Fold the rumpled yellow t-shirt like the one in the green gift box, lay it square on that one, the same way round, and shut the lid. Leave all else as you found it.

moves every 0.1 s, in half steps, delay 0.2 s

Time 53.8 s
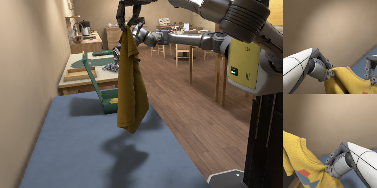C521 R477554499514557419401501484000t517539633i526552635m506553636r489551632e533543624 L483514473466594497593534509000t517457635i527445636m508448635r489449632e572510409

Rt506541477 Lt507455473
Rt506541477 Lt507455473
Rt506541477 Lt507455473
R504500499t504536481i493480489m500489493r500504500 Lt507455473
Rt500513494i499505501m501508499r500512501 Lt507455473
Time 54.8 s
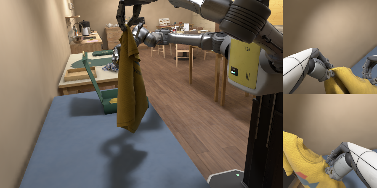C521 R477554499514557419401502484039t514523634i526579636m507580636r489582633e533543624 L483514473466594497593534509000t517457635i527445636m508448635r489449632e572510409

Lt507455473
Lt507455473
Lt507455473
Lt507455473
Lt507455473
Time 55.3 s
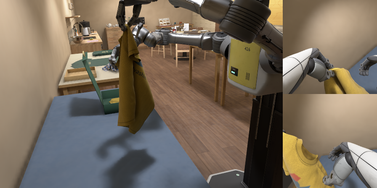C521 R477554499514557419401502484060t512513634i525589636m506589636r489589632e533543624 L483514473466594497593534509000t517457635i527445636m508448635r489449632e572510409

Lt507455473
Lt507455473
R502498501498500499500 Lt507455473
R501498504495500497500 Lt507455473
R500498510493502496500 Lt507455473
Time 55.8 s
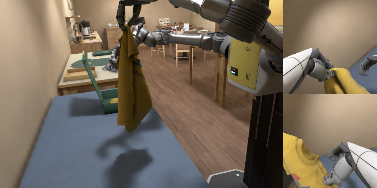C521 R477554499515557419401502484060t512513634i525589636m506589636r489589632e533543624 L483514473466594497593534509000t517457635i527445636m508448636r489449632e572510409

R500500516490502492500 Lt507455473
R499502521487500491500e511506518 Lt507455473
R496500524485500489500e511508518 Lt507455473
R496500526483500488500e514510521 Lt507455473
R496502526483500488500 Lt507455473
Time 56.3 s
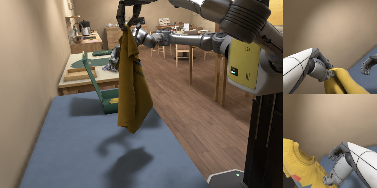C521 R476554503518547413402508484060t512513634i525589636m506589636r489589632e535545628 L483514473466594497593534509000t517457635i527445636m508448636r489449632e572510409

R496504526483502488500 Lt507455473
R498504523483502488500 Lt507455473
R498512525483500488500 Lt507455473
R498520525483500488500 Lt507455473
R498526523483500488500 Lt507455473
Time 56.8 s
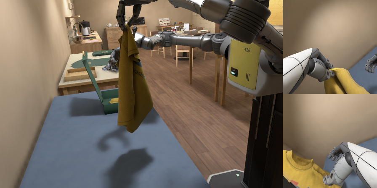C521 R474555510521531407403515483060t512513634i525589636m506589636r489589632e540549634 L483514474466594497593534509000t517457635i527445636m508448636r489449632e572510409

R498532523485500489500 Lt507455473
R497532521487502491500 Lt507455473
R498530517487502491500 Lt507455473
R500524510490500494500 Lt507455473
R502518508495500495500e500506500 Lt507455473
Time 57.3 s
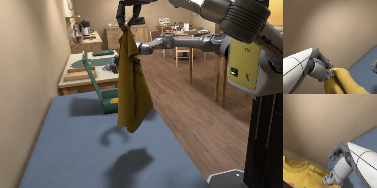C521 R473562516523515404405523481060t512513634i525589636m506589636r489589632e543554639 L483514474466594497593534509000t517457635i527445636m508448636r489449632e573510409

R503510503497500497500 L503498497t507455473
Lt507455473
Lt507455473
Lt507455473
Lt507455473
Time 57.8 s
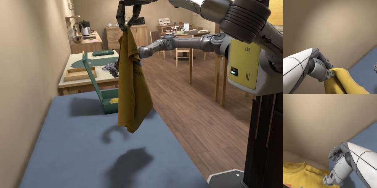C521 R472566518523509403405525479060t512513634i525589636m506589636r489589632e544555639 L483514473466594497593534509000t517457635i527445636m508448636r489449632e572510409

Lt507455473
R505498497 Lt507455473
R507498494 Lt507455473
Lt507455473
Lt507455473
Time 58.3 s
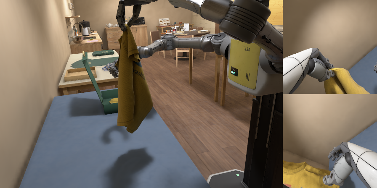C521 R472566518523509403405525479060t512513634i525589636m506589636r489589632e544555639 L483514474466594497593534509000t517457635i527445636m508448636r489449632e572510409

R505496497 Lt507455473
Lt507455473
Lt507455473
R503500497 L503498497500504500500t507455473
R503500495500498500500 L503498497500508500500t507455473
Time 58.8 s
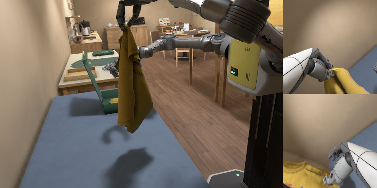C521 R473566518524510403405525479060t512513634i525589636m506589636r489589632e544555639 L483514474466594497593534509000t517457635i527445636m508448636r489449632e572510409

R504502491500494500500 L503498497500512500500t507454473
R503502487498492500500 L505498497500514500500t507454473
R503502487499492502500 L503498497500518500500t507455473
R503502487499490502500 L503498497500522500500t507454473
R503504487498490500500 L503498497500524500500t507454473e508510484
